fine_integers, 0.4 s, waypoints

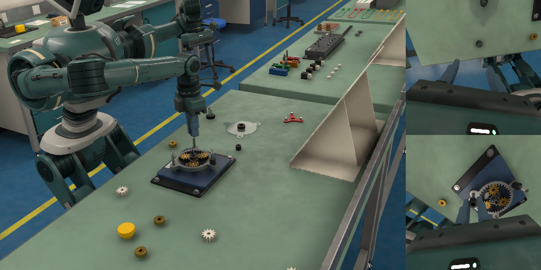R 428 1 102, 1 0 -100, 87 -50 1, 17. L 271 324 190, 19 -7 -98, -35 -94 0, 61. Base. Camera 1059 -915 669, -48 74 -46, 85 52 -6
42784,103,10198,27164,15711,198,1683,27127,32432,19044,30411,-5556,3124,6138,0,0,0

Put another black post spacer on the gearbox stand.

42747,50,7078,27171,15714,195,1134,27125,32435,19041,30409,-5554,3124,6138,4,2,1
